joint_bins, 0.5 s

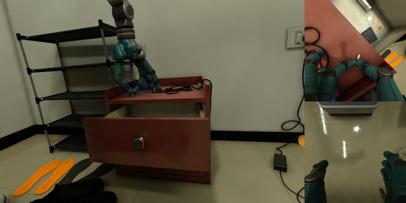R joints -11 75 3 89 -51 30 -31, 650 56 411, 0 0 -100, 0 100 0, 202, tips 0 -119 232, 37 116 235, 0 116 235, -37 116 235. L joints 95 75 13 64 -29 23 -25, 61 886 203, 1 2 -100, -71 -70 -2, 0, tips 0 16 228, 37 -125 232, 0 -8 230, -37 -125 232. Torso joints 109. Camera 358 139 313, -26 94 -22, 97 25 -8

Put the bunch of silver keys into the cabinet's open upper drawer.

128 128 128 128 128 128 128 255 128 128 128 128 128 128 128 128 128 128 128 128 128 106 124 158 129 120 133 0 128 128 128 128 128 128 128 128 128 128 128 128 128
